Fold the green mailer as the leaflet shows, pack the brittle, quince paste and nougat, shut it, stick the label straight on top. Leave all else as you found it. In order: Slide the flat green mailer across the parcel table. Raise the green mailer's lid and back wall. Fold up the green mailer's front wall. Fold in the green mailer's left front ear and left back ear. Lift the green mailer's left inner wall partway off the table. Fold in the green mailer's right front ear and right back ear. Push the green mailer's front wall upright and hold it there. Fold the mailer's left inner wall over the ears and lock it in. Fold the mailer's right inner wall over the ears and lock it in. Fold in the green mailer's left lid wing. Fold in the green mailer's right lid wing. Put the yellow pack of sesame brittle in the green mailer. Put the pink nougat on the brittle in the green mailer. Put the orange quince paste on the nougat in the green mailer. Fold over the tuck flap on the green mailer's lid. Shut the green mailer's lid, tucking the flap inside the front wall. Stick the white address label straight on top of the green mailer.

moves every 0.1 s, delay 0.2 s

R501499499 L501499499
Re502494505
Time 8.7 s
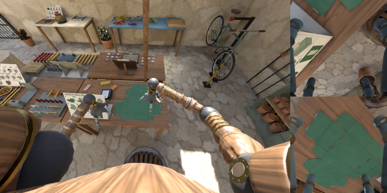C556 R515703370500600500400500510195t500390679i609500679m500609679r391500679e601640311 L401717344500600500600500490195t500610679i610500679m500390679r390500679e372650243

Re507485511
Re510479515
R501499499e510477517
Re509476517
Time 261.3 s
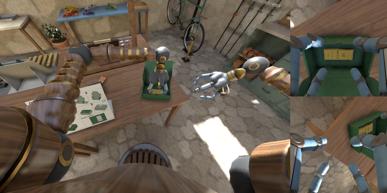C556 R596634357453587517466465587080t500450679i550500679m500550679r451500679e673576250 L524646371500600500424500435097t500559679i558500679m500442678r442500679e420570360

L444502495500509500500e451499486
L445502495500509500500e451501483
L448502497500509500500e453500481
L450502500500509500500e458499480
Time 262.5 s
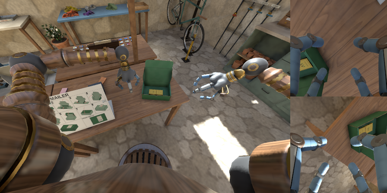C556 R597636357453587517466465587080t500450679i550500679m500550679r451500679e673577250 L466650382501600500405500469097t500559679i558500679m500442678r442500679e372569338

L457499528501509500500e486498488
L455499525501509500500e488498489
L453499523501509501500e488500488
Re499500503 L452499520501509501500e487499489
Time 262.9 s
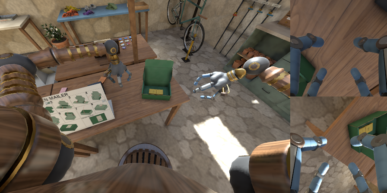C556 R597634357453587517466465587080t500450679i550500679m500550679r451500679e673575250 L447649395501600499402501482097t500559679i558500679m500442678r442500679e366565332

L451502515501508500500e487500487
L450501510501508500500e485501484
L449499505501509501500e483500480
L449502499500509501500e483501479
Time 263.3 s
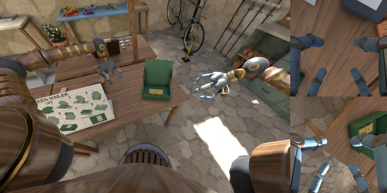C556 R597634357453587517466465587080t500450679i550500679m500550679r451500679e673576250 L426649404501600500400501496097t500559679i558500679m500442678r442500679e359565325

L449504494500508500500e483501478
L449503491500508500500i501500500e483501477
L448501491501509501500e483500475
L448503490501509501500e485503476
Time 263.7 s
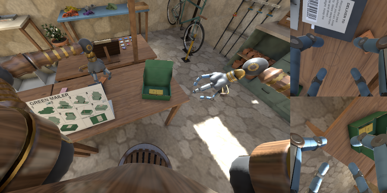C556 R597635357453587517466465587080t500450679i550500679m500550679r451500679e673577250 L404651403501600500400501510097t500559679i558500679m500442678r442500679e351567315

L448502490500509500500e486501476
L448503490500509500500e488502478
L448504490500508501500e490502481
L449502490500508501500e491500481
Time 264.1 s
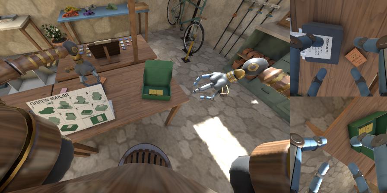C556 R597635357453587517466465587080t500450679i550500679m500550679r451500679e673576250 L381653399501600500403501524097t500559679i559500679m500442678r442500679e344566304

L449503490500509500500e492501482
L448502490500509501500
L448502490500508501500
L449502490501508501500e495503488
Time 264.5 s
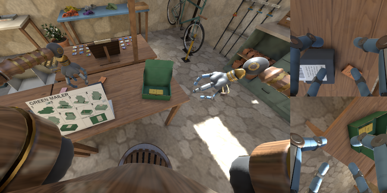C556 R597634357453587517466465587080t500450679i550500679m500550679r451500679e673576250 L358654395501600500407501537097t500559679i559500679m500442678r442500679e339566294

L449503490501509501500e497502491
L449502490500509500500e498503493
L449502490500509500500e499503496
L450504490500509501500e500505499
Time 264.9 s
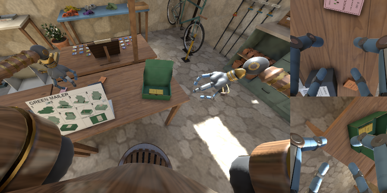C556 R597635357453587517466465587080t500450679i550500679m500550679r451500679e673577250 L335656391501600500413501550097t500559679i559500679m500442678r442500679e337569288

L449501491501508502500e501503500
L453502491501508501500e501504503
L471501494500505501500
hold
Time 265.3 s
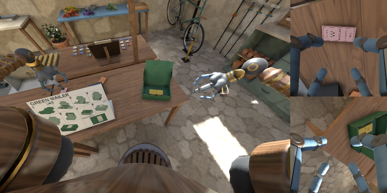C556 R597636357453587517466465587080t500450679i550500679m500550679r451500679e673577250 L312658387501600500421501561097t500559679i559500679m500442678r442500679e337571286

L501496500
hold
hold
hold
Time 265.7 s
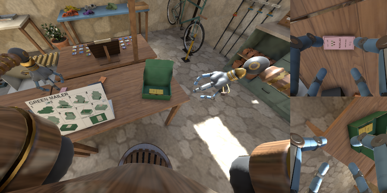C556 R597634357453587517466465587080t500450679i550500679m500550679r451500679e674576250 L307657386501600500422501563097t500559679i559500679m500442678r442500679e337570287

L502499500
hold
L502498500
hold
hold
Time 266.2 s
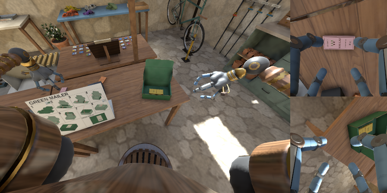C556 R597634357453587517466465587080t500450679i550500679m500550679r451500679e674576250 L308657386500600500422500563097t500559679i559500679m500442678r442500679e337569287

hold
L500516499t500502500i501500500m500498501r498500501
L499533500500501500500
L499538500r499500500e506521510
L499532500e506517508
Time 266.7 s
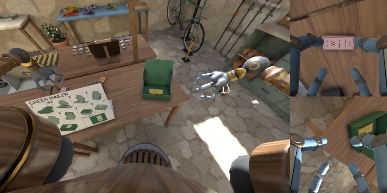C556 R597634357453587517466465587080t500450679i550500679m500550679r451500679e673576250 L308659386500600500422500563098t500559679i559500679m500441678r441500679e337571288

L500525499e505514505
L501519499
L501514499
L501511498
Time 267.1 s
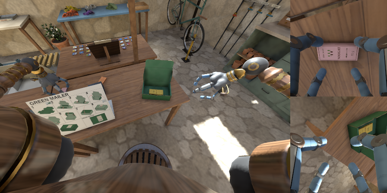C556 R597635357453587517466465587080t500450679i550500679m500550679r451500679e674577250 L307675387501600499423501564101t500560679i560500679m500440679r441500679e340580291

L500506498
L500501499
Lt500497500i497500500m500504500r503500500
Lt500491500i492500500m500509500r508500500
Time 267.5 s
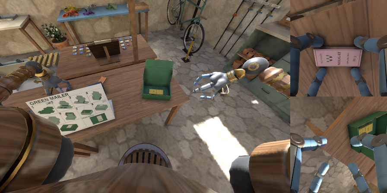C556 R597635357453587517466465587080t500450679i550500679m500550679r451500679e673577250 L307680387500600499423501564101t500560679i560500679m500440679r441500679e340583291

Lt500487500i488500500m500513500r512500500
Lt500487500i488500500m500513500r512500500
Lt500487500i488500500m500513500r512500500
Lt500488500i488500500m500513500r512500500
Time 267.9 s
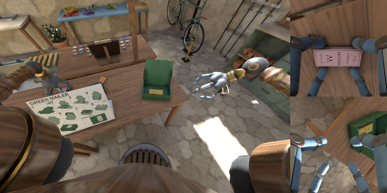C556 R597635357453587517466465587080t500450679i550500679m500550679r451500679e673577250 L307680387500600499423501564088t500553679i553500679m500446679r447500679e340583292

Lt500497498i496500498m500504498r504500498
Lt500494496i491499495m501510495r510502495
Lt500489494i485498493m501517492r517503492
hold
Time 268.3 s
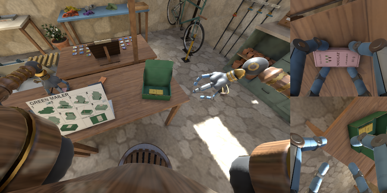C556 R597635357453587517466465587080t500450679i550500679m500550679r451500679e673577250 L307680387500600500423500564071t500545680i545501680m499454680r454499680e340583292

Lm503514495r515504495
Li488495496m504512496r514506496
L501498499
L501494499
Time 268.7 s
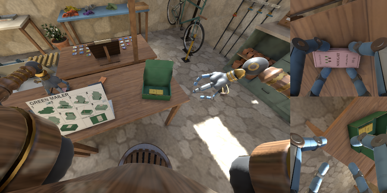C556 R597635357453587517466465587080t500450679i550500679m500550679r451500679e673577250 L307680387500600500423500564067t500544678i543503677m497457677r456497677e340583291

L501489499i488494496m505512496r514508495
L500484499
L501479499
L501474499i488493496m506512496r514509495e498485498
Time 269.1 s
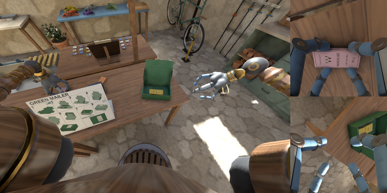C556 R597635357453587517466465587080t500450679i550500679m500550679r451500679e674577250 L307678387500600500423500564067t500544678i543502677m497457677r456498678e340582291

L501469499e497482500
L501467499e498483498
L501469499i488492496m507512496r515510495e499485498
L500480499e500490502
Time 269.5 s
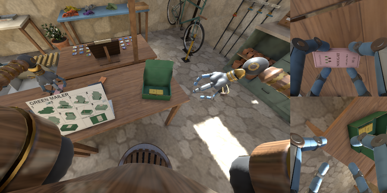C556 R597635357453587517466465587080t500450679i550500679m500550679r451500679e674576250 L307666387500600500423500564068t500544678i543502677m497457677r456498678e338576289

Lr515511494
hold
hold
L510486500500499500500
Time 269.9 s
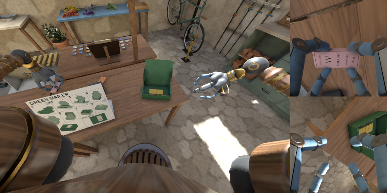C556 R597634357453587517466465587080t500450679i550500679m500550679r451500679e674576250 L307660387500600500423500564068t500544678i543502677m497457677r456498678e337571288

L521475502500497500500i488491496m508512496r514511495
L534479504500494500500
L545491506500492500500e501494502
L549497508500492500500e501495505
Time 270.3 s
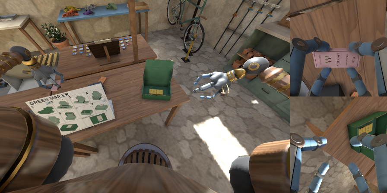C556 R597634357453587517466465587080t500450679i550500679m500550679r451500679e674576250 L313654388500600500421500561068t500544678i543502677m497457677r456498677e337569287

L549498508500492499500i488490496m509512496e503496508
L550499507500492499500e503500508
L550495508500492499500e504497511
Re500503502 L550498507500491499500e505501514
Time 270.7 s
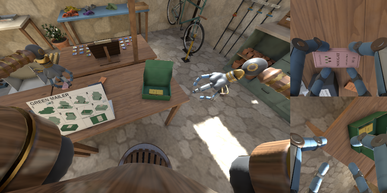C556 R597636357453587517466465587080t500450679i550500679m500550679r451500679e673578250 L334654391500600500414500550068t500544678i543501677m497457677r456498678e337569287

L549494508500491499500m510512496e506497515
L549497507500492499500
L549499507499492499500
L549496508500492499500
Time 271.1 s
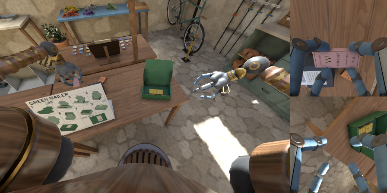C556 R597634357453587517466465587080t500450679i550500679m500550679r451500679e673575250 L356651395500600500408500538068t500544678i543501677m497457677r456498678e339564292

L549497507500492500500i487489496m511512496e511499522
L549497507500492500500e512498523
L549497507500492499500e514498526
L549499506500492499500
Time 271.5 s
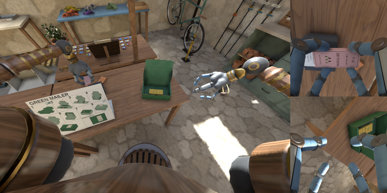C556 R597635357453587517466465587080t500450679i550500679m500550679r451500679e673577250 L377652399500600500403500526068t500544678i543501678m498457678r456498677e342566300

L549496508500492500500
L549497507500492500500e519501529
L549497507500492499500e519501527
L548497505500492499500e520500527
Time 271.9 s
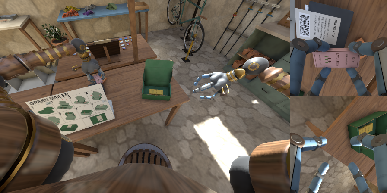C556 R597635357453587517466465587080t500450679i550500679m500550679r451500679e673576250 L399650403500600500401500513068t500544678i543501678m498456678r456498677e348565310

L548498502500492499500
L547498497500492500500
L546497493500492500500e518501520
L546498489500491499500e517501518
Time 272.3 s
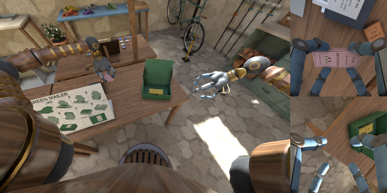C556 R597634357453587517466465587080t500450679i550500679m500550679r451500679e673576250 L420649405500600500400500501068t500544678i543501678m498456678r456498677e356564321

L546499484500491499500e516501517
L544500480500492500500e516502515
L543498478500492500500e516504515
L541498475500492499500e516503514
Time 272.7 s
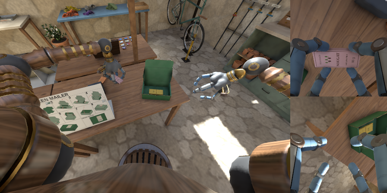C556 R597634357453587517466465587080t500450679i550500679m500550679r451500679e673576250 L440649399500600500401500487068t500544678i543501678m498456678r456498677e363564329

L539501471500492499500e515503513
L538498470500492499500
L537499468499492499500
L536499467499492499500
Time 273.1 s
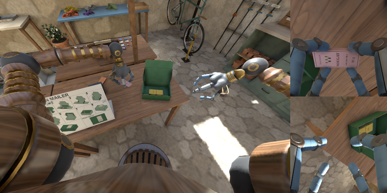C556 R597635357453587517466465587080t500450679i550500679m500550679r451500679e673576250 L459650388500600501403500474068t500544678i543501678m498456678r456498677e369565335

L535500468500492500500e520501515
L537499473500492500500
L539499480499492499500
L541499487499492499500
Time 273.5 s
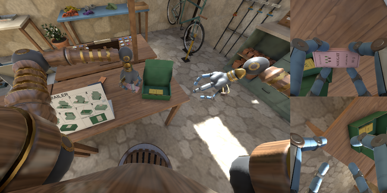C556 R597634357453587517466465587080t500450679i550500679m500550679r451500679e673576250 L475649375500600501407500462068t500544678i543501678m498456678r456498677e376566340

L542499493500492500500e537503521
L545499499500492500500e544502522
L547499504500492499500e545503520
L547499507500492499500e544505517
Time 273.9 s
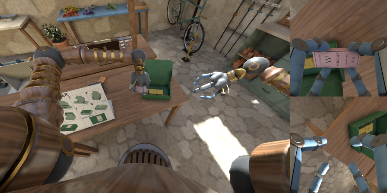C556 R597635357453587517466465587080t500450679i550500679m500550679r451500679e673577250 L494649370499600500413500451068t500544678i543501678m498456678r456498677e390568349

L546498508500491499500e545504515
L547499508500491499500e546505513
L544499508501493499500e546503511
L526498505501496499500e529500506
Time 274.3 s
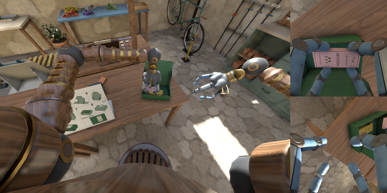C556 R597635357453587517466465587080t500450679i550500679m500550679r451500679e673576250 L515650374500600499421499439068t500544678i543501678m498456678r456498677e410570357

L507499501e508503501
hold
hold
hold
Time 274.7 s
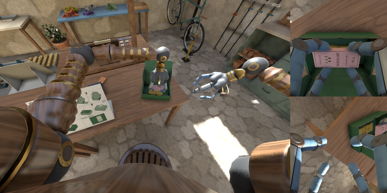C556 R596635357453587517466465587080t500450679i550500679m500550679r451500679e672577250 L524650376500600499424500435068t500544678i543501678m498456678r456498677e421571360

hold
L499499499
L498499499
hold
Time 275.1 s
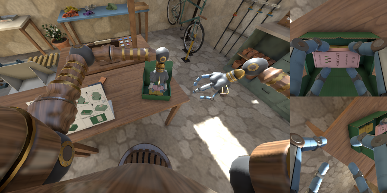C556 R596636357453587517466465587080t500450679i550500679m500550679r451500679e672577250 L525650376501600500424500435068t500544678i543501678m498456678r456498677e421571360

hold
hold
hold
L500504512
L501510525
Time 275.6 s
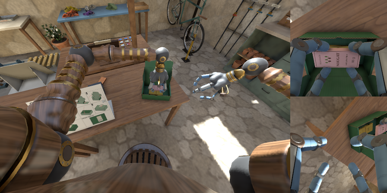C556 R596636357453587517466465587080t500450679i550500679m500550679r451500679e673577250 L524650376501600500424500435068t500544678i543501678m498456678r456498677e421571360

L501516525
L500520518
L500525510501500500500e507512500
L500529505e508512500
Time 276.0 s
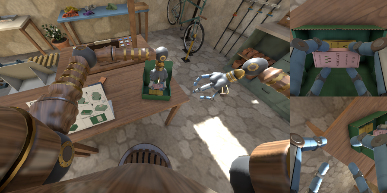C556 R596636357453587517466465587080t500450679i550500679m500550679r451500679e672577250 L525655384500600499424500435068t500544678i543501678m498456678r456498677e423574360

L499528502
L499525501
L499521500
L499516500
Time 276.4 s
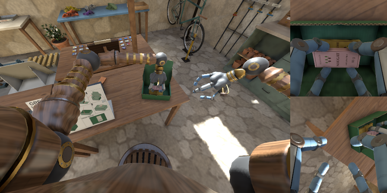C556 R596635357453587517466465587080t500450679i550500679m500550679r451500679e672576250 L525666388500600500424500435068t500544678i543501678m498456678r456498677e426579360

L499512499
L499510499t499492498i490492496m504510497r511504497
L499505499t500497499i496497499m503503499r504503499
Lt500501500i501500500m500499500r499500500
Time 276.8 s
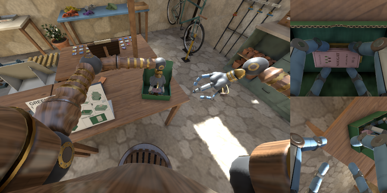C556 R596635357453587517466465587080t500450679i550500679m500550679r451500679e672576249 L525675388500600500424500435068t500544678i543501678m498456678r456498677e426584359

Lt500502500i502500500m501499500r499501500
L499499499t500502500i502499500m501498500r498501500
Lt500503500i503499500m501498500r498501500
Lt500506500i507499500m501494500r494502500
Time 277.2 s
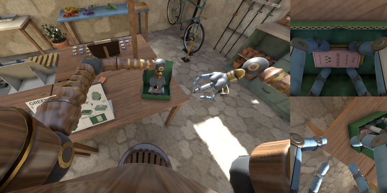C556 R596635357453587517466465587080t500450679i550500679m500550679r451500679e672576250 L525676388500600500424500435071t500545678i544502678m497455678r454497678e426585359

Lt500508500i510498500m502491500r491503500
Li507499501m502493501r493502501
Lt500503501r497501501
hold
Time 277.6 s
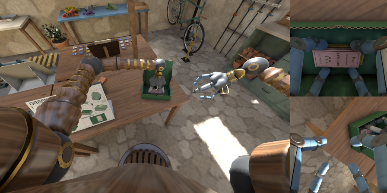C556 R596635357453587517466465587080t500450679i550500679m500550679r451500679e672576250 L525676388500600500424500435082t500551678i551501678m498450678r449499678e426585359

Lm501500500
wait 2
L499491499e503493502
L499481499
L499474498
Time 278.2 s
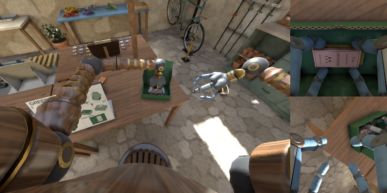C556 R596635357453587517466465587080t500450679i550500679m500550679r451500679e672576250 L525676388500600500424500435089t500555679i554500679m500446679r446499679e426585359

L499472497
L498468495e499484502
L498464493e498481502
L498466485e498481502
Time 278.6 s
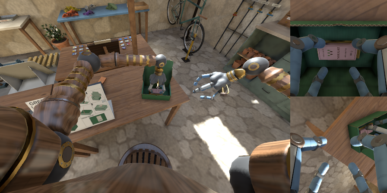C556 R596635357453587517466465587080t500450679i550500679m500550679r451500679e672576250 L525666387501600500424501435089t500555679i554500679m500446679r446499679e425580359

L497471476
L496476466
L496481462
L497489475
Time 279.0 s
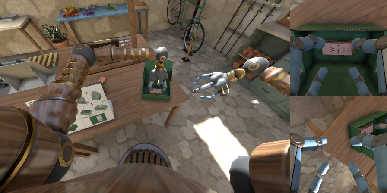C556 R596635357453587517466465587080t500450679i550500679m500550679r451500679e672576250 L525652381501600501424501435089t500554679i554500679m500446679r446499679e422571360

hold
hold
hold
L476501497500504500500i501500500m500499500r499501500e482498496
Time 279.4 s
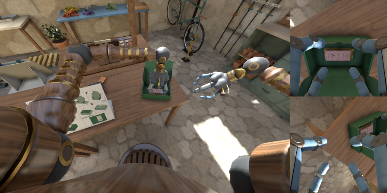C556 R596634357453587517466465587080t500450679i550500679m500550679r451500679e673576250 L524646371501600501424501435089t500554679i554500679m500446679r446499679e420569360

L453502494500508500500t500501500m500498500r498501500e459497490
L443502494500509500500e448501485
L444503494500510500500t500502500i502500500r498500500e451501483
L447504496499510500500e453499481
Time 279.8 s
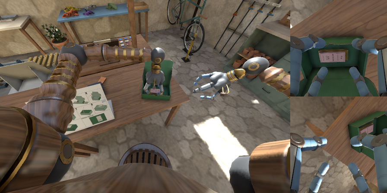C556 R596635357453587517466465587080t500450679i550500679m500550679r451500679e672576250 L514648370500600500420500440090t500555679i555500679m500445679r446500679e410569357

L449503500499509501500t500502500m500499500r499500500e457499480
L451501506499509501500r499500500e460499479
L452501511500510501500i501500500m500498500r498500500e464498479
L454501518500510500500e471495481
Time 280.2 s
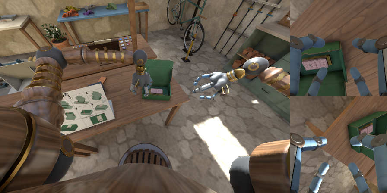C556 R597635357453587517466465587080t500450679i550500679m500550679r451500679e673576250 L491649369501600500412501452093t500557679i556500679m500444679r444500679e389569349

L457501524500509500500t500501500i502500500m500498500
L459500530500509501500
L459501533500509501500t500502500r499500500
L459501534500509501500m500499500e486498489
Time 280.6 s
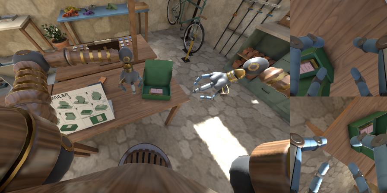C556 R597635357453587517466465587080t500450679i550500679m500550679r451500679e673577250 L471650377501600500406501466095t500557679i557500679m500442679r442500679e374567339

L458501532500509500500i502500500m500498500r498500500e488497490
L457502529501510500500e490498491
L455503528501510501500t500501500r498500500e489500490
L453504526501509501500e490503490
